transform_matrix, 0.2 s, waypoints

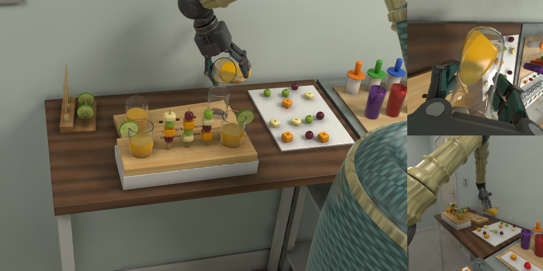R 764 -189 116, -25 -40 -88, -66 -60 46, 75. Base. Camera -300 770 955, 62 -51 -59, -60 -80 7
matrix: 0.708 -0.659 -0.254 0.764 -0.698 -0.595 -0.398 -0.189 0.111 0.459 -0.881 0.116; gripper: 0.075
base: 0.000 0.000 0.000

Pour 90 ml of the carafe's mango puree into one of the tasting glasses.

matrix: 0.708 -0.660 -0.252 0.764 -0.697 -0.594 -0.401 -0.189 0.115 0.460 -0.881 0.117; gripper: 0.062
